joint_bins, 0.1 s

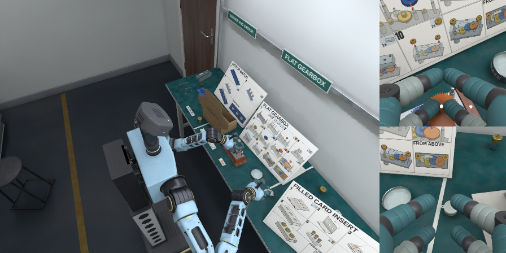R joints -17 78 7 135 39 -48 137, 500 -290 154, 79 14 -60, 17 -98 0, 14, tips 19 -15 131, 19 15 131, -19 15 131, -19 -16 131. L joints 18 -2 -31 111 -2 -75 97, 553 -3 120, 73 -30 -61, -42 -91 -5, 0, tips 19 7 131, 19 -7 130, -19 -10 131, -19 8 131. Torso joints 662. Base. Camera -13 -607 1259, 24 60 -76, 90 -43 -4

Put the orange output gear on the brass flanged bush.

128 128 128 128 128 128 128 33 128 128 128 128 128 128 128 128 128 128 128 128 127 128 128 128 128 129 128 0 128 128 128 128 128 128 128 128 128 128 128 128 128 128 128 128
